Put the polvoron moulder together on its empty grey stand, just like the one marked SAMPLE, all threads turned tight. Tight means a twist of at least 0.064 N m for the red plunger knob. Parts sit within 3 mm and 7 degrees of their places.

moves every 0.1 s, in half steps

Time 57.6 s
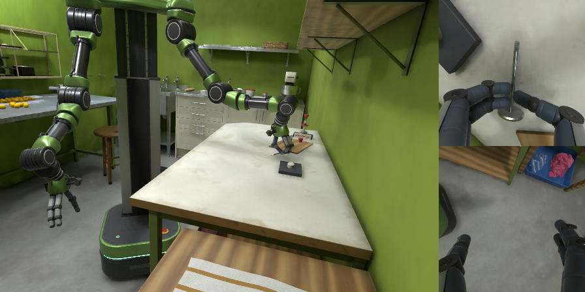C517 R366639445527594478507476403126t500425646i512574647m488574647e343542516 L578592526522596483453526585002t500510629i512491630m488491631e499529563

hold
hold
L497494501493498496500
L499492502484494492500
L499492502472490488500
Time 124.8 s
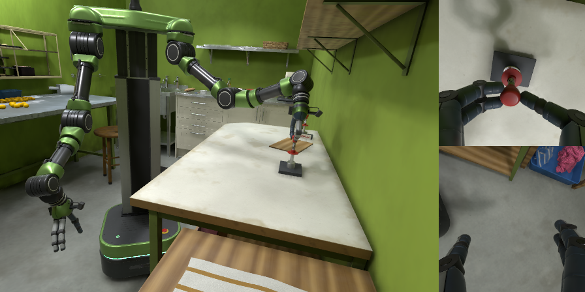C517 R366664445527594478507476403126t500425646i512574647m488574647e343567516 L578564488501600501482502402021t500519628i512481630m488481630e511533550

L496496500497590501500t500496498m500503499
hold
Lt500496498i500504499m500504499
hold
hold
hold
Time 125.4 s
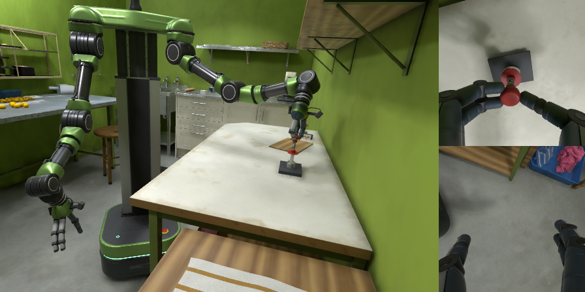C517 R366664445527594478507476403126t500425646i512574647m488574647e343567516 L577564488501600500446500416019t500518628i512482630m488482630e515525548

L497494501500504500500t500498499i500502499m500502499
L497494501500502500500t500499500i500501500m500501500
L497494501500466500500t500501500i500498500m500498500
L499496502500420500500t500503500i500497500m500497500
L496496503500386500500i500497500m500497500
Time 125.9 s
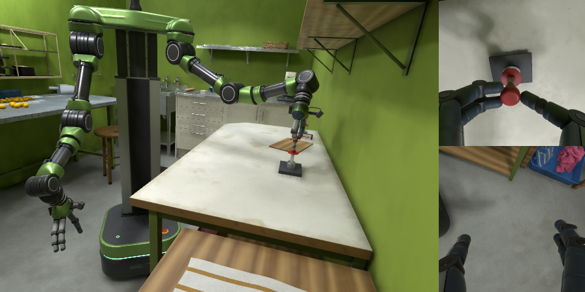C517 R366664445527594478507476403126t500425646i512574647m488574647e343567516 L578563488500600501461501408023t500520629i512480630m488480630e514529549

L496496503498374499500
L497496501498370499500
L498498499498374499500t500497500i500504500m500504500
L498498499498396499500t500499500i500501500m500501500
L498496499499426497500t500497499i500503499m500502499
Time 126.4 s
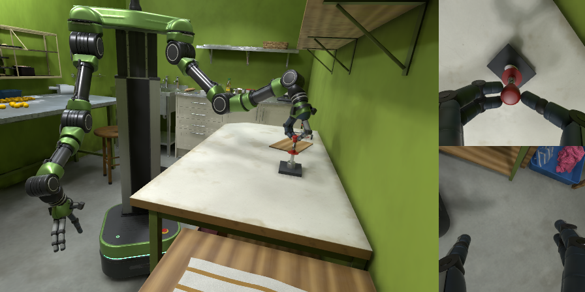C517 R366664445527594478507476403126t500425646i512574647m488574647e343567516 L578563488499600500547501412023t500520629i512480630m488481630e505541550

L497496501499468497500t500500501i500501500m500500501
L496496503501508498500t500498500i500502500m500502500
L495498502500556500500t500496498i500503499m500503499
L496498503500594500500t500497498
L497498501500618500500t500496499i500503499m500503499
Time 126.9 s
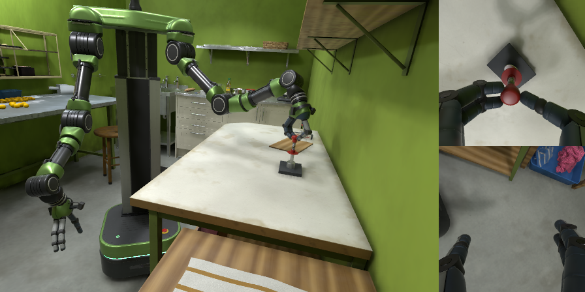C517 R366664445527594478507476403126t500425646i512574647m488574647e343567516 L577563488500600501537501407021t500519628i512481630m488482630e506540550

L497498501498628499500t500496499i500503499
L497496501497632501500i500504499m500503499
L497496501497626501500i500503499
L496496500498594504500t500499500i500501500m500501500
L496496500499548502500t500501500i500499500m500499500
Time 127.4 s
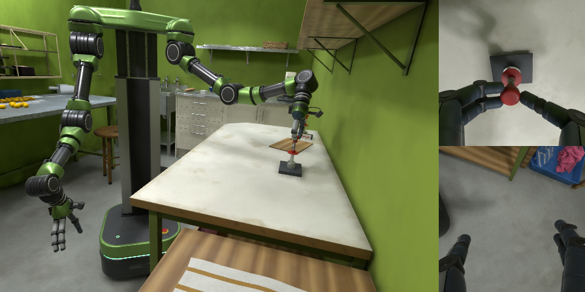C517 R366664445527594478507476403126t500425646i512574647m488574647e343567516 L578563488501600501451501413020t500519629i512481630m488482630e515527549

L497498501499480502500t500503500i500498500m500498500
L499498502500424500500t500503500i500497500m500497500
L498498504500388500500
L497496501498374499500
L497496501498370499500t500501500m500499500
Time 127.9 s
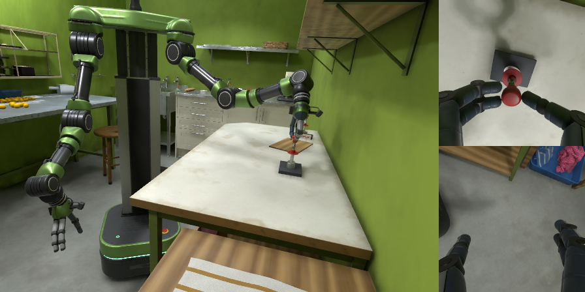C517 R366664445527594478507476403126t500425646i512574647m488574647e343567516 L578563488499600501496501400027t500522629i512478631m488479630e510535550

L496496498499374497500t500496500i500504500m500504500
L498496499499396497500t500499500i500501500m500501500
L498496499497426496500t500496499i500503499m500503499
L497496501499468497500t500499500i500501500m500501500
L496498503500508500500t500498499i500502499m500502499
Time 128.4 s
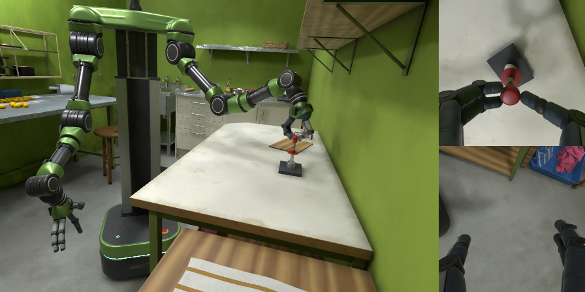C517 R366664445527594478507476403126t500425646i512574647m488574647e343567516 L578563488500600500560500420022t500520629i512480630m488481630e504542549

L496498503500556500500t500496498i500503499m500503499
L496498503500594500500t500495497i500504498m500504498
L497496501500618500500m500503499
L497496501498628499500i500504499m500504499
L497496501497632501500t500496499
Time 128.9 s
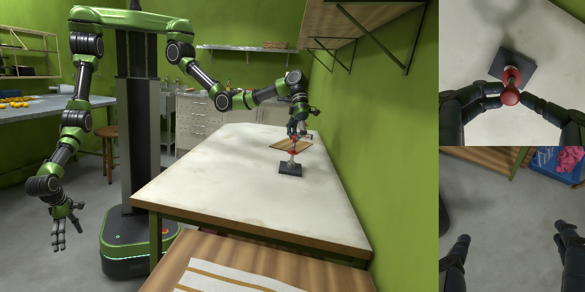C517 R366664445527594478507476403126t500425646i512574647m488574647e343567516 L578564488500600501501501400020t500518628i512481630m488482630e509536550

L497496501497626501500t500497499i500503499m500503499
L496496500497594501500t500499500i500501500m500501500
L496496500497548501500t500501500i500499500m500499500
L497496501499480502500t500502500i500497500m500497500
L499496502500424500500m500497500
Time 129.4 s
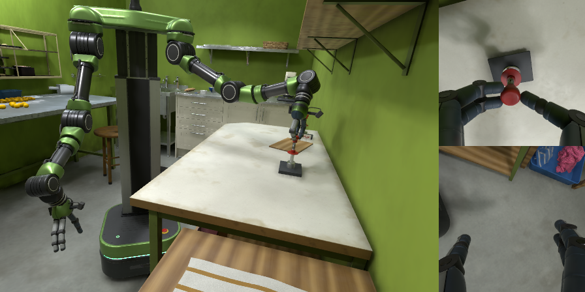C517 R366664445527594478507476403126t500425646i512574647m488574647e343567516 L578563488500600500449500414023t500520629i512480630m488481630e515526549

L499498502500388500500
L497498501498374499500
L496496500498370499500t500501500
L496496500498374499500t500498501i500504500m500504500
L498496499498396499500t500499500i500501500m500501500
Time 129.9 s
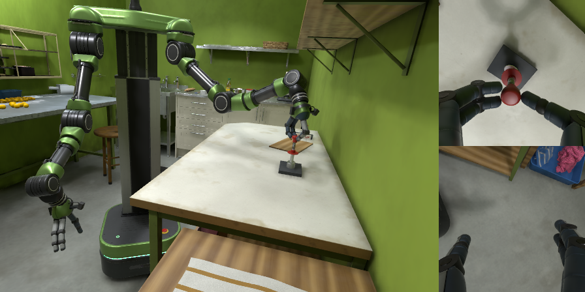C517 R366664445527594478507476403126t500425646i512574647m488574647e343567516 L578563488499600501533501406024t500521629i512479630m488479630e506540550

L498496499499426497500t500497499i500502499m500502499
L497498501499468497500t500495498i500503499m500503499
L497498501501506498500t500495498
L496498503500554500500i500504499m500504499
L496498503500594500500t500496498i500504499
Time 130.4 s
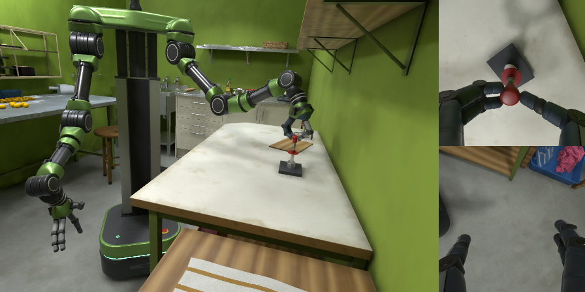C517 R366664445527594478507476403126t500425646i512574647m488574647e343567516 L578564487500600500551500414020t500518628i512481630m488481630e504541550

L496496503500620500500
L497496501498630499500
L497496501497632501500
L497496501497626501500t500497499i500503499
L496496500496594503500t500499500i500501500m500501500
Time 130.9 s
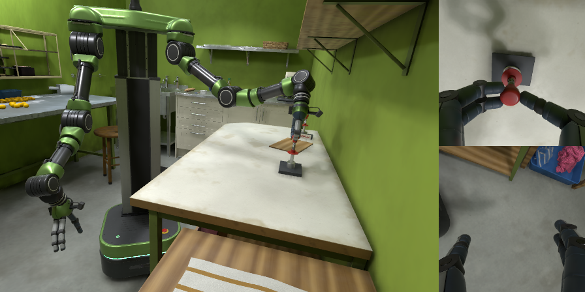C517 R366664445527594478507476403126t500425646i512574647m488574647e343567516 L578564488501600501464501407020t500518628i512481630m488482630e513530549

L496496500497556501500t500501500i500499500m500499500
L497496501499524502500t500502500i500498500m500498500
Lt500503500i500497500m500497500
hold
L496498503
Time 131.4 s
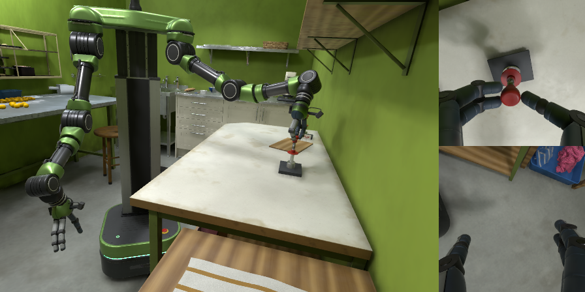C517 R366664445527594478507476403126t500425646i512574647m488574647e343567516 L578563488500600500442500418025t500521629i512479630m488479630e516523548

Lt500501500
Lt500501500
L497498501500476500500m500499500
L496498503501434498500t500501500
L496498503501398498500
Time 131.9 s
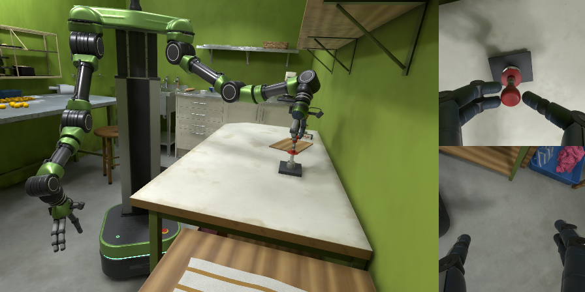C517 R366664445527594478507476403126t500425646i512574647m488574647e343567516 L578564488500600501454501411028t500523629i512478630m488478630e515527549

L495496502499378497500
L496496500496370498500
L496496500496368498500
L497496501496384498500t500496500i500505500m500504500
L498496499498410499500
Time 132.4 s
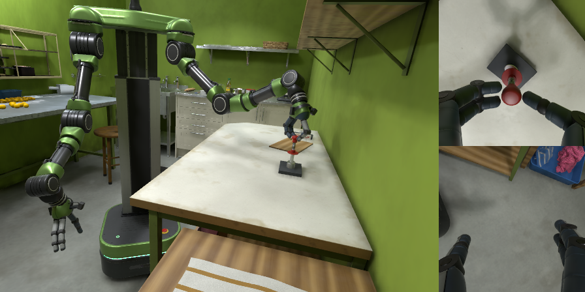C517 R366664445527594478507476403126t500425646i512574647m488574647e343567516 L578564488500600500542500409027t500522629i512479630m488478630e505541550

L498498499499448497500t500496500m500504500
L497498501501486498500t500499500i500500499m500501500
L496498503501532498500t500497498i500502498m500501499
L496498503502576501500t500496497i500503498m500502499
L496498503500608500500t500497498i500503499
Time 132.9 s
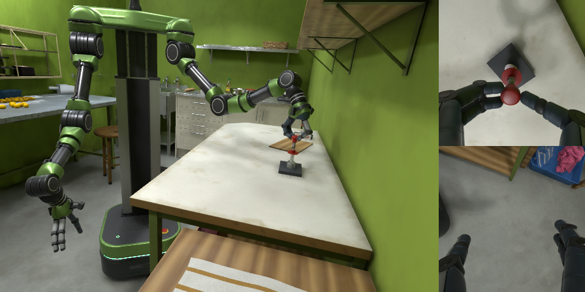C517 R366664445527594478507476403126t500425646i512574647m488574647e343567516 L577564488500600501545500411021t500519628i512481630m488482630e504542550

L497498501500624500500
L497496501497632501500i500504500
L497496501499632502500t500497499i500504499m500502499
L497496501497612501500t500498500i500502500m500501500
L496496500497574501500t500499500i500499500m500499500
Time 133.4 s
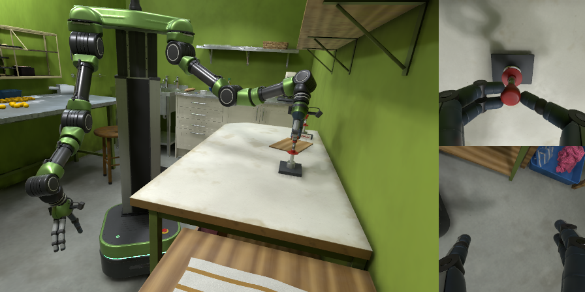C517 R366664445527594478507476403126t500425646i512574647m488574647e343567516 L577564488501600501457501410020t500519628i512482630m488482629e514529549

L497496501497514501500t500501500i500498500m500498500
L497498501500450500500t500502499i500497499m500497500
L499498502500404500500m500498500
L497498501500380500500i500499500
L497496501498370499500t500501500
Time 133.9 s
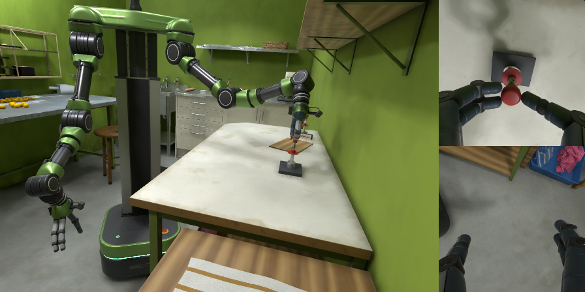C517 R366664445527594478507476403126t500425646i512574647m488574647e343567516 L578564488500600501487501401025t500521628i512479630m488479630e511534550

L497496501496368498500
L498496499496384498500t500497502i500504501m500504501
L498496499496410498500t500497502
L498496499499448497500t500501501i500500501m500499500
L497498501501486498500t500499499i500501499m500500499
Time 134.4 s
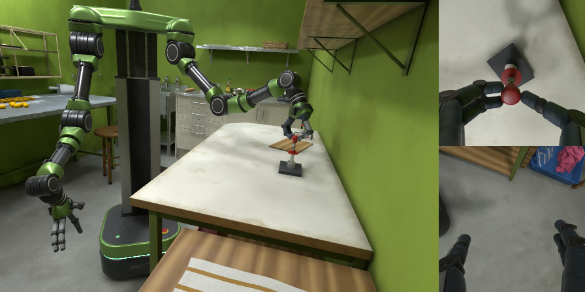C517 R366664445527594478507476403126t500425646i512574647m488574647e343567516 L578564488500600500559500419022t500520630i512481631m488481631e503542550

L496498503501532498500t500497498i500503498m500502499
L495498502500576500500t500494497i500505498m500505499
L496498503500608500500
L497496501500624500500
L497496501500630500500
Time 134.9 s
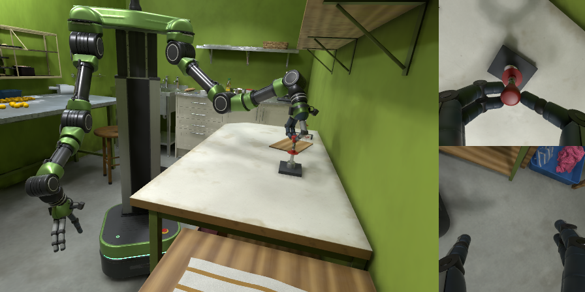C517 R366664445527594478507476403126t500425646i512574647m488574647e343567516 L577564488501600501512501401020t500519628i512482630m488483630e508538551

L497496501499632502500
L497496501497612501500t500498499i500502499m500501499
L496496500496574503500t500500501i500501500m500501500
L497496501497516501500t500502500i500498500m500498500
L497496501500452500500t500503500i500497500m500497500
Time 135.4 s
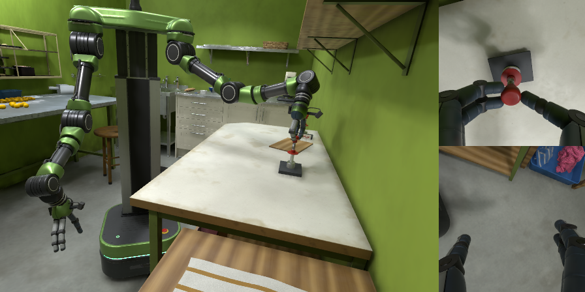C517 R366664445527594478507476403126t500425646i512574647m488574647e343567516 L577564488501600500447500415022t500520629i512481631m488482630e515526549

L499498502500404500500m500497500
L497498501500378500500
L497496501498370499500i500499500
L497496501496368498500
L498496499496384498500t500500501i500501500
